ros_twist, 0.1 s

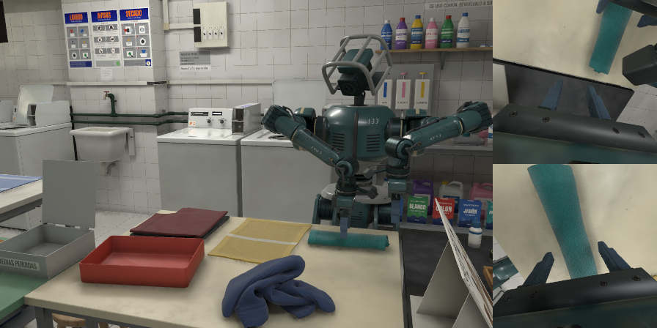R 438 0 877, 0 0 -100, 100 -1 0, 84. L 502 147 958, -1 0 -100, -100 -1 1, 45. Base. Camera 1801 116 1397, -93 -31 -22, -31 95 -2

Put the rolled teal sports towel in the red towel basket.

right_twist: {linear: {x: 0.008, y: 0.009, z: -0.051}, angular: {x: 0.00, y: 0.00, z: 0.00}}
right_gripper: {position: 0.084}
left_twist: {linear: {x: 0.016, y: 0.003, z: -0.001}, angular: {x: 0.00, y: 0.00, z: 0.00}}
left_gripper: {position: 0.045}
cmd_vel: {linear: {x: 0.000, y: 0.000}, angular: {z: 0.00}}
